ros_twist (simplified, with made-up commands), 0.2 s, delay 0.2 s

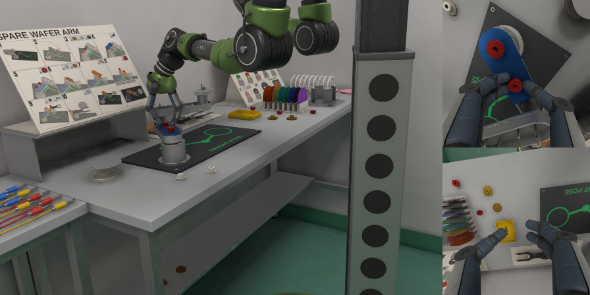R 259 -461 229, 0 0 -100, 37 93 0, 32, tips 0 -25 145, 12 24 147, -12 24 147. L 479 -38 113, -1 0 -100, 100 5 -1, 21, tips 0 20 145, 12 -19 146, -12 -19 147. Base. Camera -11 1098 403, 26 -92 -30, -97 -25 -6

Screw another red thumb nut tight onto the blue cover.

right_twist: {linear: {x: 0.000, y: 0.000, z: 0.000}, angular: {x: 0.00, y: 0.00, z: 0.00}}
right_gripper: {position: 0.031}
right_thumb: {thumb_x: 0.000, thumb_y: 0.000, thumb_z: 0.000}
right_index: {index_x: 0.000, index_y: 0.000, index_z: 0.000}
right_middle: {middle_x: 0.000, middle_y: 0.000, middle_z: 0.000}
left_twist: {linear: {x: -0.003, y: 0.001, z: 0.001}, angular: {x: 0.02, y: 0.00, z: 1.81}}
left_gripper: {position: 0.023}
left_thumb: {thumb_x: 0.000, thumb_y: 0.000, thumb_z: 0.000}
left_index: {index_x: 0.000, index_y: 0.000, index_z: 0.000}
left_middle: {middle_x: 0.000, middle_y: 0.000, middle_z: 0.000}
cmd_vel: {linear: {x: 0.000, y: 0.000}, angular: {z: 0.00}}
